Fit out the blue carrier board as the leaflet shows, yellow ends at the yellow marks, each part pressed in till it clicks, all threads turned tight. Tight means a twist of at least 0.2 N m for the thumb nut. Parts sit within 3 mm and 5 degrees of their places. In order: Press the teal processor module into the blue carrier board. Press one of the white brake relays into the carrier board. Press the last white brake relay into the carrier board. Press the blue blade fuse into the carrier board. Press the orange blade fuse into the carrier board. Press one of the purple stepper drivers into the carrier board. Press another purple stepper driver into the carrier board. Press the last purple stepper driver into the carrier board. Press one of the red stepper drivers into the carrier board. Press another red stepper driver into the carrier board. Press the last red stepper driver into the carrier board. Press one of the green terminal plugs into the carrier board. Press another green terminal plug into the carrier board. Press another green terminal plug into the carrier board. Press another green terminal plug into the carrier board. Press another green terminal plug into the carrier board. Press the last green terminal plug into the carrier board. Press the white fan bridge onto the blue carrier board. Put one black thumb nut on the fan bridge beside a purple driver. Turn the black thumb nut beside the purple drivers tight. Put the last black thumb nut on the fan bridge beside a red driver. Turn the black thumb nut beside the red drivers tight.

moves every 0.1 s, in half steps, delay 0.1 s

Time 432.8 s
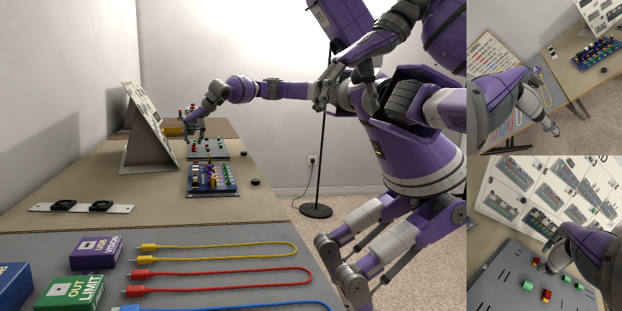C515 R462564544500600500401500489014t515526624i515568625m506543574r490540566e543515596 L556513402500600500599500511096t515512623i521394624m504394625r487393622e628514375

R498520500500502500500
R500518502
R500514502t500502500i499497500
R500508500t500504500i500495500
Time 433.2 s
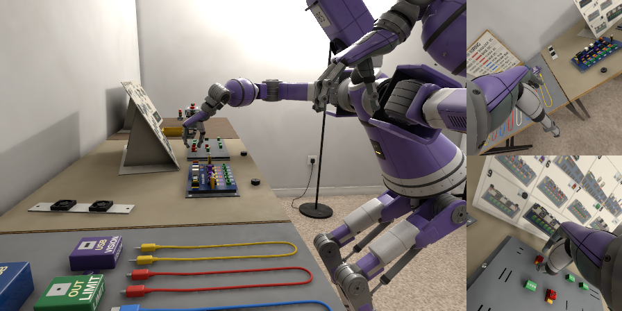C515 R461568544500600500401500489014t515526624i515568625m506543574r490540566e543517596 L556513402500600500599500511096t515512623i521394624m504394625r487393622e628514375

R500504500t500504500i500495500
R500502500t500504500i500494500
R500502500t500504500i500495500
R500502500t500504500i501494500
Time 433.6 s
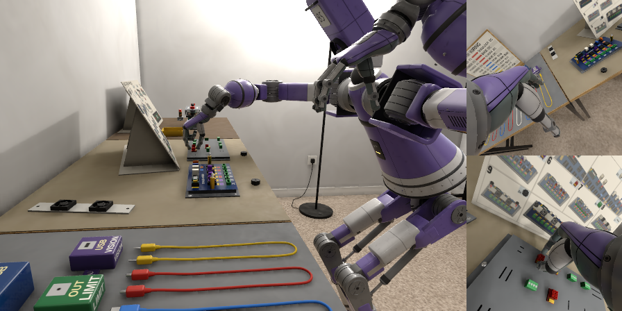C515 R461569544500600500401500489008t515530624i515563626m506543574r490540566e543518596 L556513402500600500599500511096t515512623i521394624m504394625r487393622e628514375

Rt500504500i501494500
Rt500504500i500497500
Rt500504500i500499499
Rt500503499i501494498
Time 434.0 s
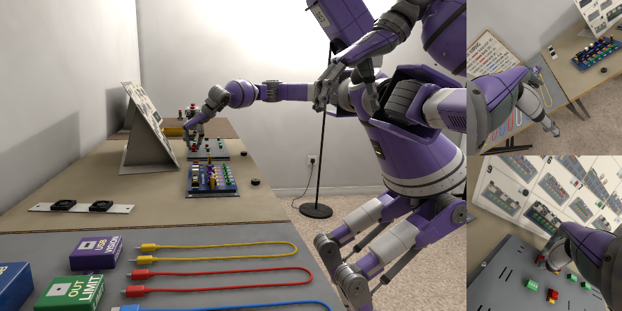C515 R461569544500600500401500489003t515533625i516559626m506543574r490540566e543518596 L556513402500600500599500511096t515512623i521394624m504394625r487393622e628514375

Rt501507498i502489497m500500498r500500498
R500498500t501511496i502485495m500500497r500500497
R500488500m500500497
R500472498m500500497r500500497
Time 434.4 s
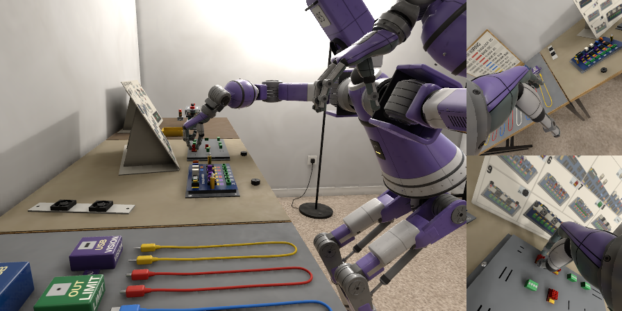C515 R461569544500600500401500490001t515534624i516557626m506544573r490540564e543518596 L556513402500600500599500511096t515512623i521394624m504394625r487393622e628514375

R504446490i502488496m500500497r500500497
R507428478m500500497
R514428453m500500497r500500497
R519444429
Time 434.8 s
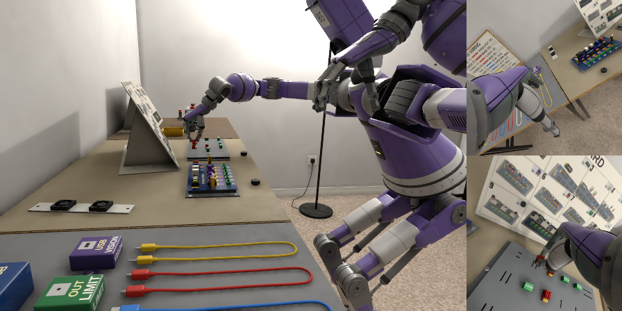C515 R462557541500600500401500490001t515534624i516557626m506544569r490540560e542512594 L556513402500600500599500511096t515512623i521394624m504394625r487393622e628514375

R526466409m500500497r500501497
R528486401e470478449
R530496395e468486443
R528498397m500500497r500501499e470492441
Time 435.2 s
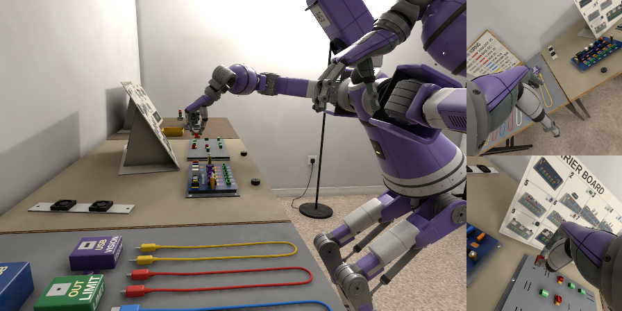C515 R467551524500600500401500490002t515534624i516557626m506544566r490541558e538509587 L556513402500600500599500511096t515512623i521394624m504394625r487393622e628513375

R528502397e469494431
R531498393500498500500
R530500397m500501499r500501499
R530500397
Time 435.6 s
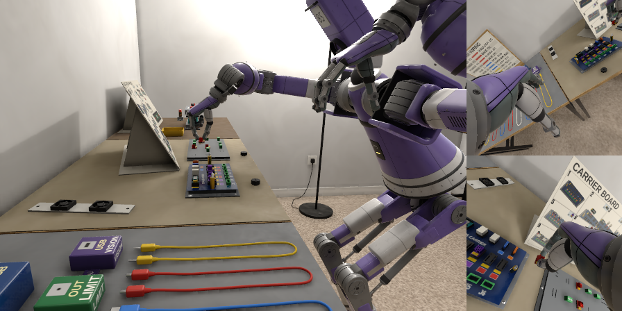C515 R473551502500600500401500489002t515534624i516557626m506544564r490542557e531507573 L556513402500600500599500511096t515512623i521394624m504394625r487393622e628514375

R528500397
R528504395
R528516405
R526532415
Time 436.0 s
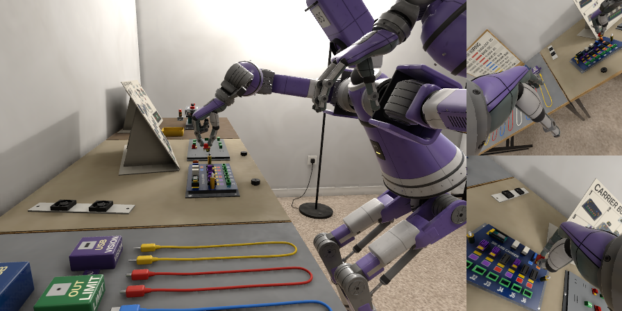C515 R480551480500600500401500489002t515534624i516557626m506545563r490543556e528506555 L556513402500600500599500511096t515512623i521394624m504394625r487393622e628514375

R519544439
R509548466
R505540486
R500526498
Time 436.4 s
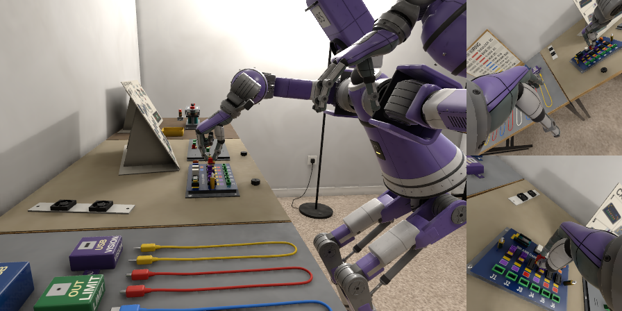C515 R484559466500600500401500489002t515534624i516557626m506545563r490543556e527510543 L556513402500600500599500511096t515512623i521394624m504394625r487393622e628514375

R500512500
R500504500
hold
hold
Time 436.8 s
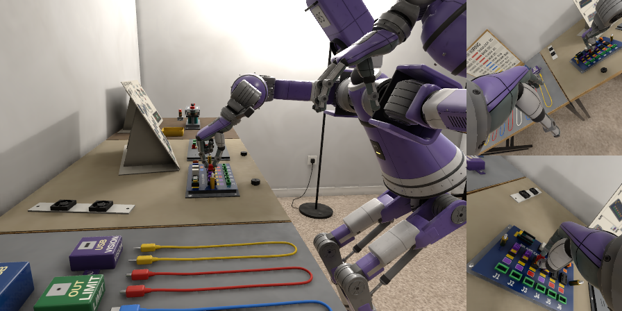C515 R484563466500600500401500489002t515534624i516557626m506545563r490543556e527512543 L556513402500600500599500511096t515512623i521394624m504394625r487393622e628514375

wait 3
R498502500
R498506502500502500500
R498506502
R500506500500502500500
R500506500
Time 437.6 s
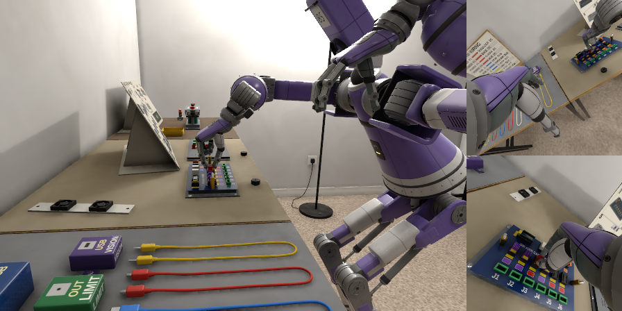C515 R484564466500600500401500490002t515534624i516557626m506545563r490543556e527513543 L556513402500600500599500511096t515512623i521394624m504394625r487393622e628514375

hold
R500504500
R500504500
hold
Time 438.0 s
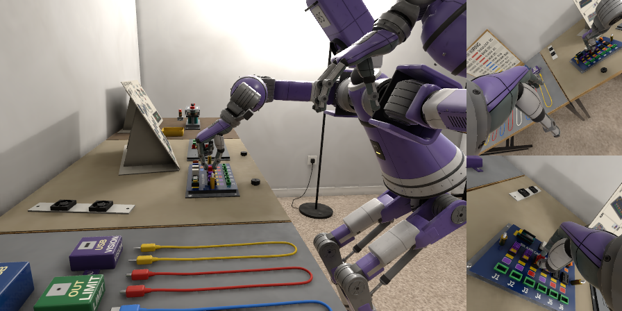C515 R484565466500600500400500490002t515534624i516557626m506545563r490543556e527513542 L556513402500600500599500511096t515512623i521394624m504394625r487393622e628514375

hold
R500504500t502515495i503486495
R500508500t503524491i504478490m500500501r500500501
R500510500t504528488i505473487
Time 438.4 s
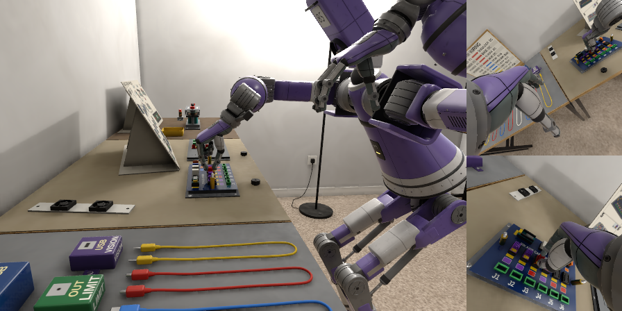C515 R484565466500600500400500490002t515534624i516557626m506545563r490543556e527513542 L556513402500600500599500511096t515512623i521394624m504394625r487393622e628514375

R500510500i504472486m500500499
R500516500m500500499r500500499
R500520502
R500522502
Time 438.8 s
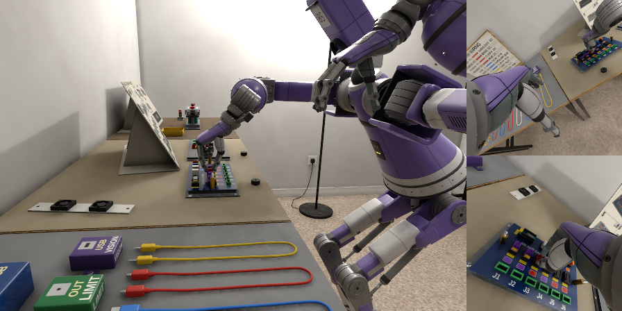C515 R484566466500600500400500490001t515535624i517556626m506545563r490543557e527514542 L556513402500600500599500511096t515512623i521394624m504394625r487393622e628514375

R498524502
R498524502
hold
hold
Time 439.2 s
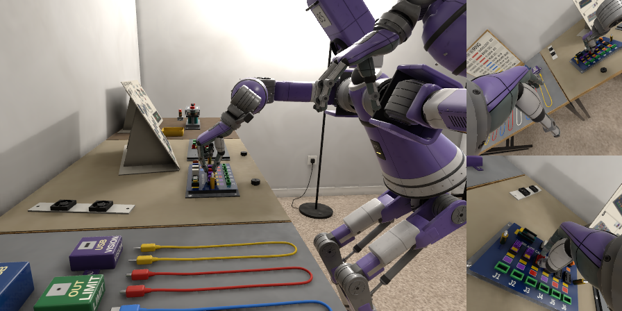C515 R484566466500600499400500490001t515535624i517556626m506545563r490543556e527514542 L557513402500600500599500511096t515512623i521394624m504394625r487393622e628514375

R498514500
R498506500
R500500500
R500496500
R500494500
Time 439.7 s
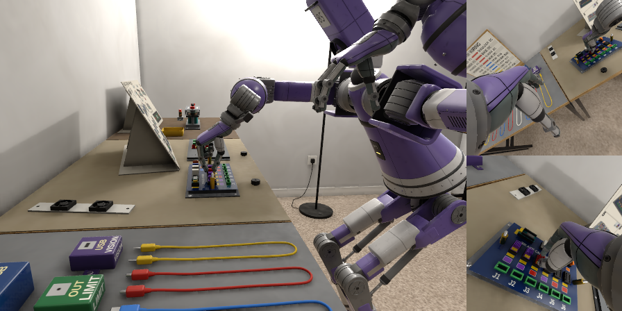C515 R484566466500600500400500490001t515535624i517556626m506545563r490543556e527514542 L556513402500600500599500511096t515512623i521394624m504394625r487393622e628514375

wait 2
R500496500t501514495i502485494
R500498500t500501500i500499500
Rt500499500i500501500
R500498500t500499500i500502500
Rt500499499i500502499
Rt500498500i500502500
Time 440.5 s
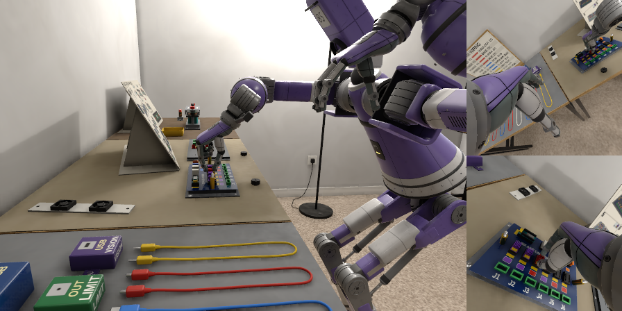C515 R484566466500600500400500490005t515532624i516559626m506545563r490543556e527514542 L556513402500600500599500511096t515512623i521394624m504394625r487393622e628514375

Rt500492500i499509500m500498503r500499504
Rm500499504r500499505
Rt500495500m500499508r500499506
Rt500499500m500501505r500499506
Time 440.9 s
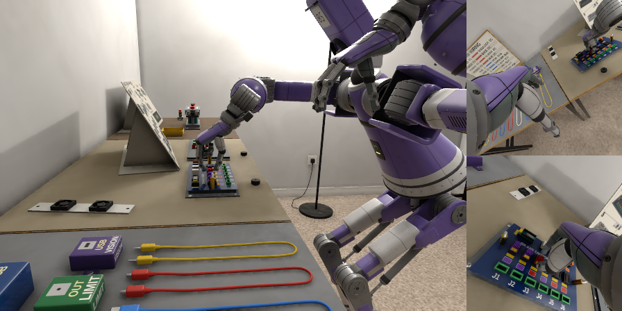C515 R483566466500600500400500490015t515525624i516566626m506544566r490542559e527514542 L556513402500600500599500511096t515512623i521394624m504394625r487393622e628514375

R500498500m500500503r500499505
R500486500m500500502r500499504
R500472504m500500502
R497456522m500500502
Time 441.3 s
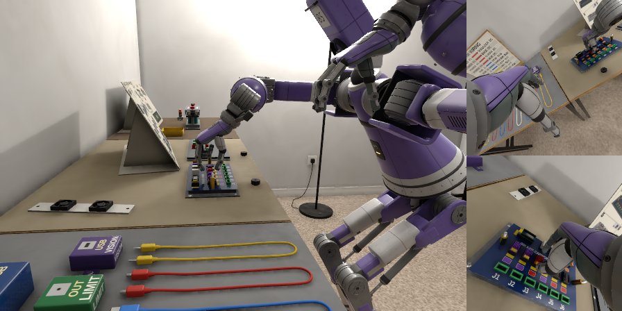C515 R483565466500600500400500490016t515525624i516568626m506544570r490541565e527513542 L556513402500600500599500511096t515512623i521394624m504394625r487393622e628514375

R494448544m500500502
R491458576m500500502
R490476598m500500502
R489490608
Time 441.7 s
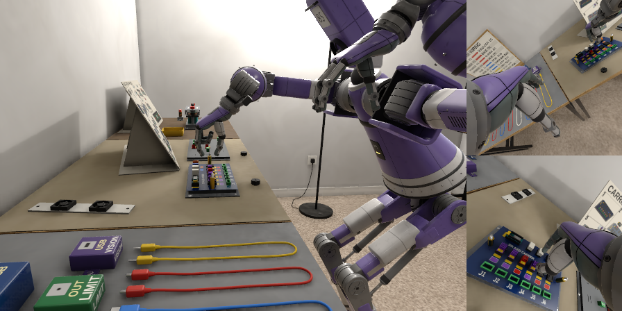C515 R482555475500600500400500490015t515525624i516568626m507544573r490540566e527508551 L556513402500600500599500511096t515512623i521394624m504394625r487393622e628514375

R487498612500498498500
R487500614
R487500614
R489500608
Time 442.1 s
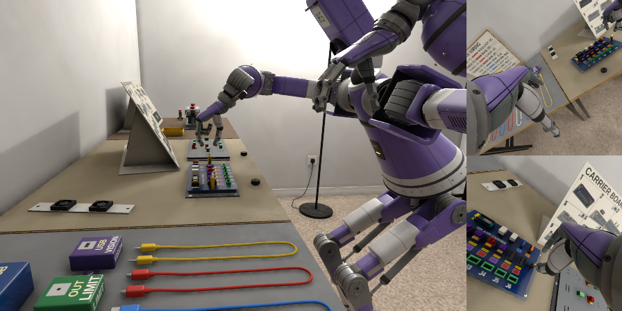C515 R480554502500600500401500489015t515525624i516568626m507544574r490540566e533509578 L556513402500600500599500511096t515512623i521394624m504394625r487393622e628514375

R489502610
R487502612500498500500
R487500612
R487498612e551500566
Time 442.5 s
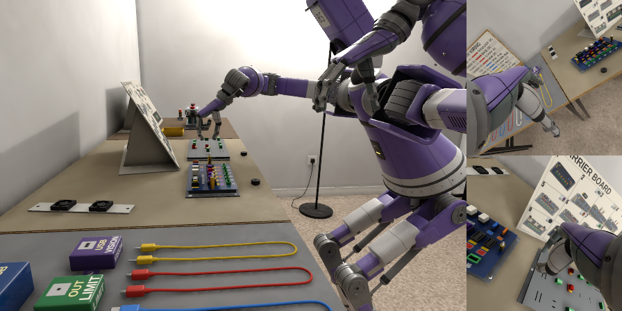C515 R478554522500600500401500489015t515525624i516568626m507544574r490540566e540510591 L556513402500600500599500511096t515512623i521394624m504394625r487393622e628514375

R489502612
R490508606
R490518600
R491530576
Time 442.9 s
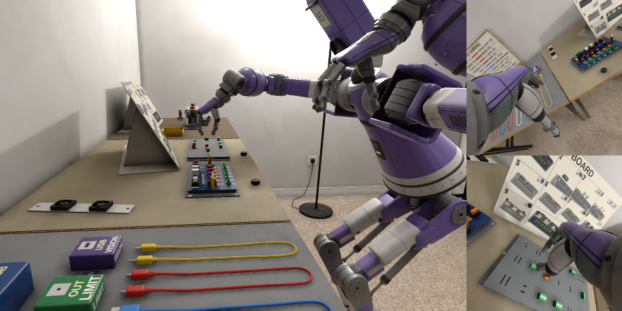C515 R475555546500600500401500488015t515525624i516568626m507544574r490540566e551511604 L556513402500600500599500511096t515512623i521394624m504394625r487393622e628514375

R494540550
R497538524
R500526508
R500514502
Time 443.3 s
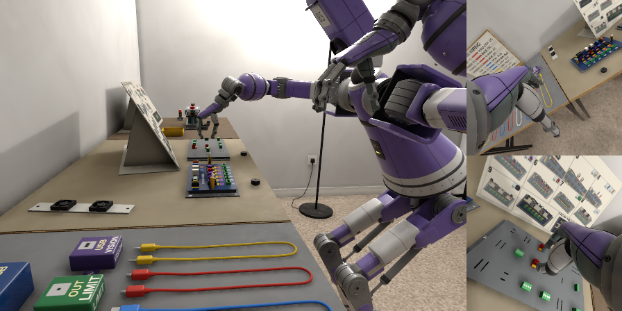C515 R474562558500600500401500488015t515525624i516568626m507544574r490540566e556515609 L556513402500600500599500511096t515512623i521394624m504394625r487393622e628514375

hold
hold
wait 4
R500506500
R500514500
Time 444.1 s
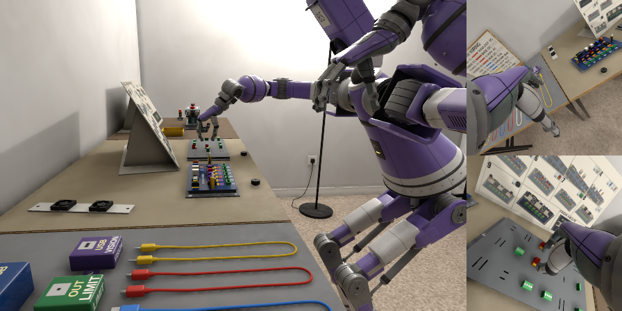C515 R474563558500600500401500488015t515525624i516568626m507544574r490540566e556515609 L556513402500600500599500511096t515512623i521394624m504394625r487393622e628514375

R500520500
R500522500
R500518500
R500514500t500502500i499496499
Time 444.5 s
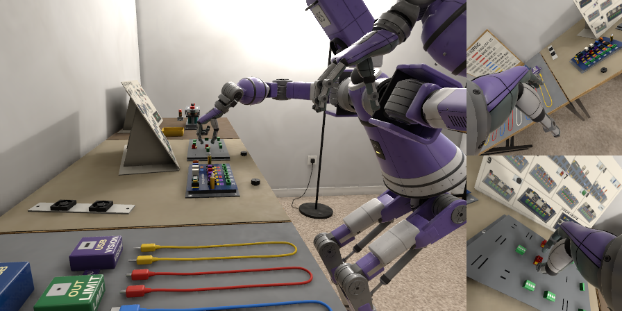C515 R474567558500600500401500488015t515525624i516568626m507544574r490540566e556517609 L556513402500600500599500511096t515512623i521394624m504394625r487393622e628514375

Rt500505500i500494499
R500504500i500494500
Rt500504500
R500504500t500504500i500496500
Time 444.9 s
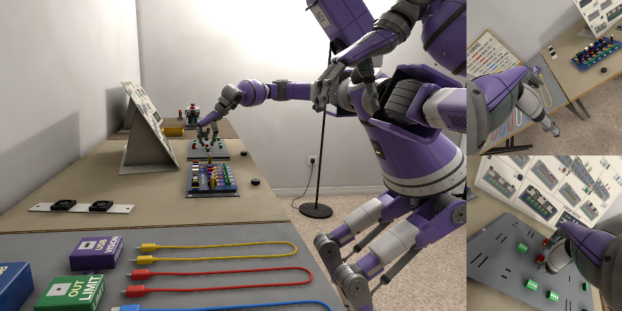C515 R474569558500600500401500488009t515529624i515563625m507544574r490540566e556517609 L556513402500600500599500511096t515512623i521394624m504394625r487393622e628514375

Ri500494500
Rt500504500i501494500
Rt500504500i500498500
Rt500504500i500500499
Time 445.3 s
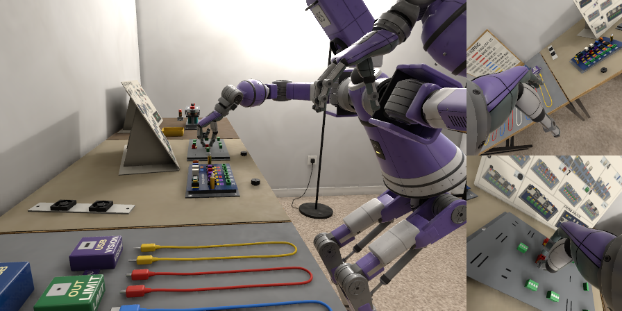C515 R474569558500600500401500488004t515532624i516559626m507544574r490540566e556517609 L556513402500600500599500511096t515512623i521394624m504394625r487393622e628514375

Rt500502499i501494498
Rt501505498i502489497m500500499r500500499
R500498500t501509497i502485496m500500497r500500497
R500488500t501511497
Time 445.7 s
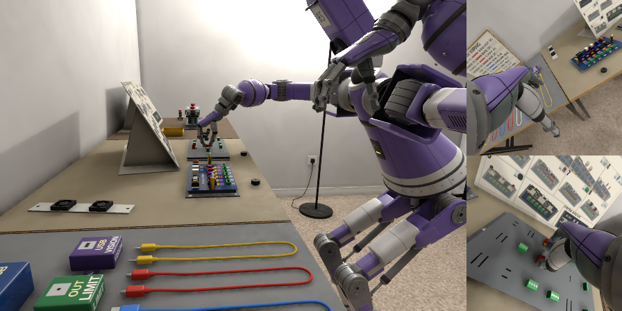C515 R474569558500600500401500488002t515533624i516558626m507544574r490540566e556517609 L556513402500600500599500511096t515512623i521394624m504394625r487393622e628514375

R500474500m500500497r500500497
R500450492m500500497r500500497e494476496
R503430480t501512496i502489496m500500497
R506428456502500500500m500500497r500500497
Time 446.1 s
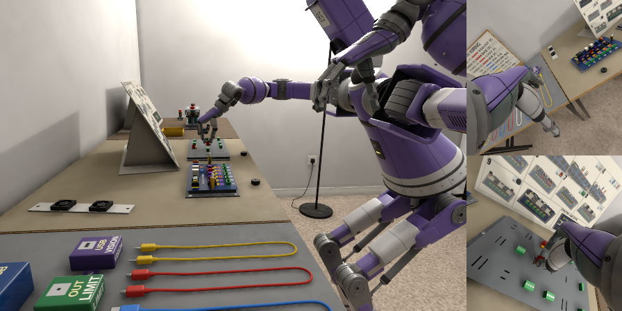C515 R474564557500600500401500488002t515533624i516556626m507544570r490541562e556515609 L556513402500600500599500511096t515512623i521394624m504394625r487393622e628514375

R507442432
R508464412m500500497r500501497
R510484404
R512494398
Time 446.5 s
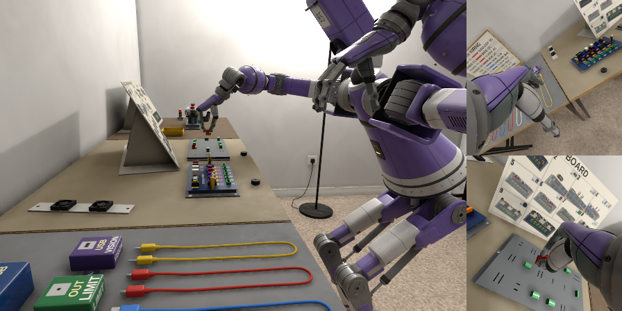C515 R475551544500600500401500488002t515533624i516556626m507544567r490541559e550510603 L556513402500600500599500511096t515512623i521394624m504394625r487393622e628514375

R512498394t502511497m500500497r500501498
R510500394e453484432
R510502394
R510500394
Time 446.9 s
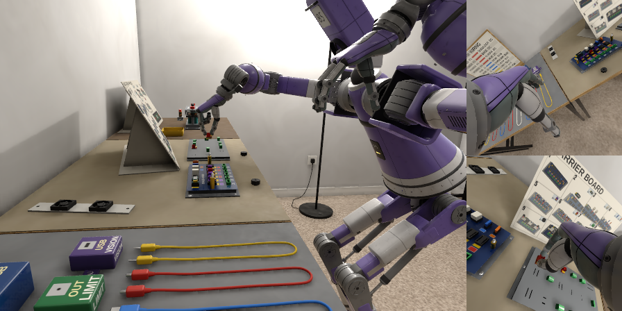C515 R478551522500600501401500488002t515533624i516556626m507544564r490542556e540508591 L556513402500600500599500511096t515512623i521394624m504394625r487393622e628514375

R512502396
R512502396
R512506396
R510518404
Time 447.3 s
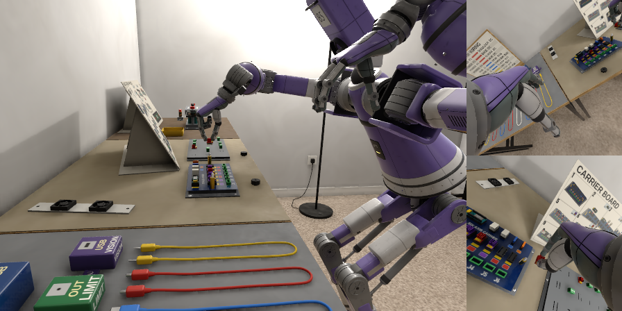C515 R480551500500600501401500488002t515533624i516556626m507544563r490542556e532507574 L556513402500600500599500511096t515512623i521394624m504394625r487393622e628514375

R509532418
R506544444
R503548468
R501538488
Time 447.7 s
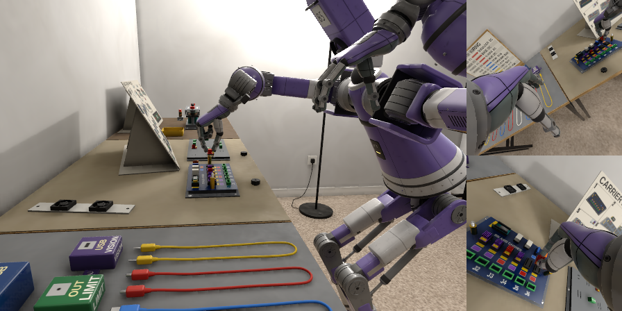C515 R482557483500600501401501488002t515533624i516556626m507544563r490542556e528509559 L556513402500600500599500511096t515512623i521394624m504394625r487393622e628514375

R500524498
hold
hold
R500500500
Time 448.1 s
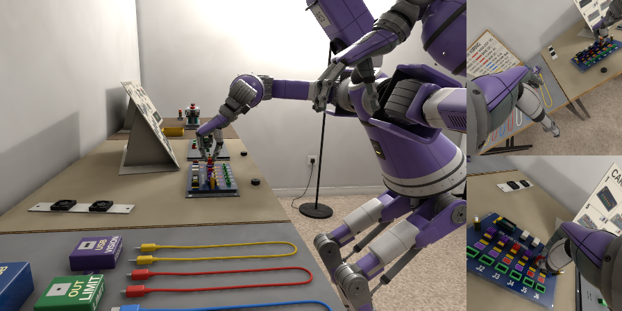C515 R482563481500600501401500488002t515533624i516556626m507544563r490542556e527512557 L556513402500600500599500511096t515512623i521394624m504394625r487393622e628514375

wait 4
R498502500
R498506500
R498508500
R500506500
R500504500
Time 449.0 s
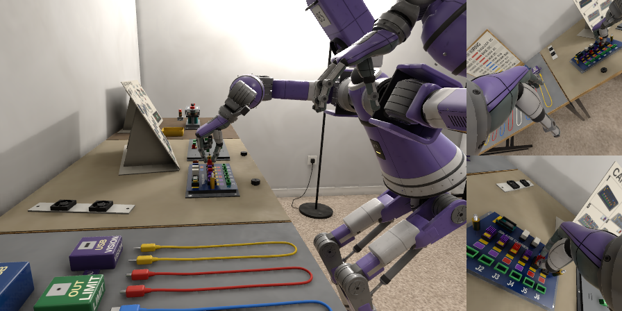C515 R482564481500600501401500488002t515533624i516556626m507544563r490542556e527513557 L556513402500600500599500511096t515512623i521394624m504394625r487393622e628514375

R500504500
R500504500
R500504500
hold
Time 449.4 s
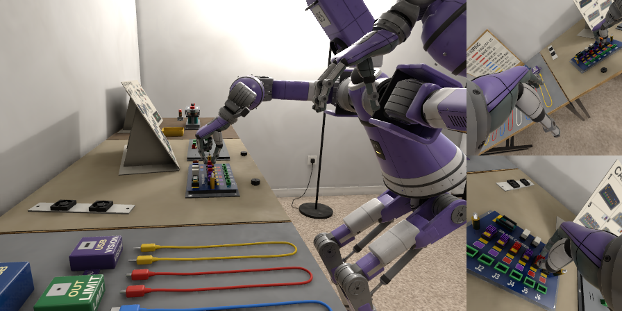C515 R482565481500600500401500488002t515533624i516556626m507544563r490542556e527513557 L556513402500600500599500511096t515512623i521394624m504394625r487393622e628514375

hold
hold
R500504500t503519493i503483493m500501500
R500508500t504528488i505474487
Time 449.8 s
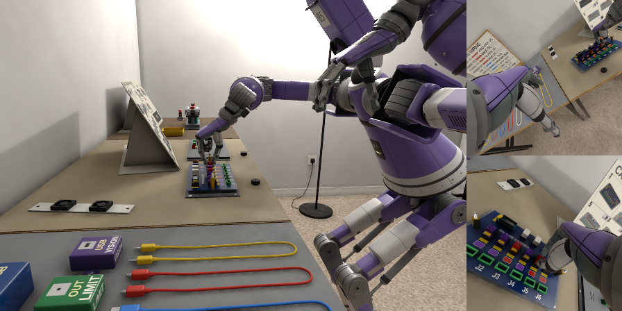C515 R482565481500600500401500488002t515533624i516556626m507544563r490542556e527513557 L556513402500600500599500511096t515512623i521394624m504394625r487393622e628514375

R500510500r500501500
R500510500t504528488i505473487
R500516500
R498520502
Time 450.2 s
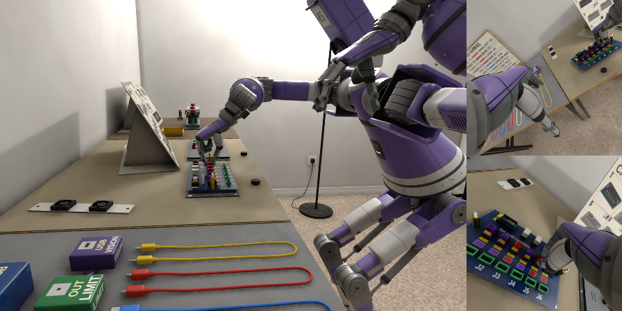C515 R482566481500600500401500488001t515534624i516556626m507545563r490543556e527514557 L556513402500600500599500511096t515512623i521394624m504394625r487393622e628514375

R498522502
R498526502
Rt503527489i505472486
hold
hold
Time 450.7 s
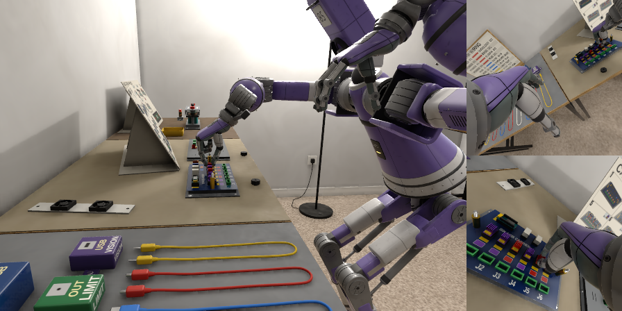C515 R482566481500600500401500488001t515534624i517556626m507545563r490543556e527514557 L557513402500600500599500511096t515512623i521394624m504394625r487393622e628514375

R498516502
R500508500
R500500500
R500496500
R500496500
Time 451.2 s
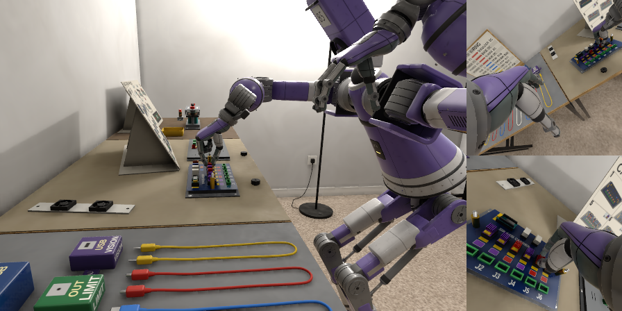C515 R482566481500600500401500489001t515534624i517556626m507545563r490543556e527514557 L556513402500600500599500511096t515512623i521394624m504394625r487393622e628514375

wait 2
Rt501514495i502485494
R500498500t500500499i500499500
Rt500499500i500501500
Rt500499500i500502500
Rt500499500i500502499
